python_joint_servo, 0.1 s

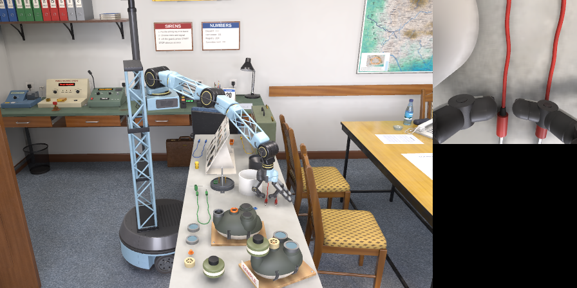R joints 57 91 -11 30 13 60 -40, 524 -792 13, 1 1 -100, 91 -41 1, 16, tips 0 -21 158, 30 122 159, 0 18 160, -30 122 159. Torso joints 700. Camera -158 -2461 1024, 22 90 -36, 97 -24 -2
arm.servo_j([0.998, 1.591, -0.185, 0.519, 0.233, 1.039, -0.689])
arm.gripper.move(0.016)
arm.move_thumb(0.000, -0.021, 0.158)
arm.move_index(0.030, 0.122, 0.159)
arm.move_middle(0.000, 0.018, 0.160)
arm.move_ring(-0.030, 0.122, 0.159)
torso.move(0.700)

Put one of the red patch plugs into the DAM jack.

arm.servo_j([1.017, 1.657, -0.189, 0.401, 0.228, 1.085, -0.683])
arm.move_index(0.030, 0.126, 0.156)
arm.move_middle(0.000, 0.018, 0.161)
arm.move_ring(-0.030, 0.126, 0.156)
